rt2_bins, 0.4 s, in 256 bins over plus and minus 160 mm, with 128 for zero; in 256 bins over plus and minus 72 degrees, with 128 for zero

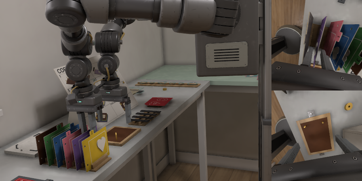R 460 1 78, 0 0 -100, 98 -22 0, 110. L 484 200 102, -4 0 -100, 97 -22 -4, 25. Base. Camera 42 1255 499, 24 -94 -24, -97 -23 -8

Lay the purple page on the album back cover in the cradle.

0 128 128 128 128 128 128 0 128 128 126 128 128 128 255 128 128 128
